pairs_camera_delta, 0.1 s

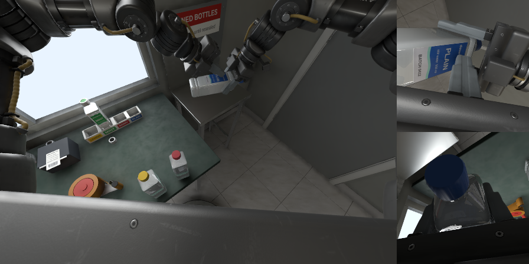R 102 -186 540, -45 47 76, 19 88 -43, 53. L 79 -211 479, 74 17 66, 65 -44 -62, 0. Base. Camera 1426, 0 -56 -83

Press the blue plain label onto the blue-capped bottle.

R: position x=-1 y=-1 z=-2 rotation rx=+0.0 ry=-0.4 rz=+0.2 grip=-10 | L: position x=+9 y=+2 z=+7 rotation rx=+0.1 ry=+0.1 rz=-0.2 grip=+1 | base forward=+0 left=+0 turn_left=+0.0
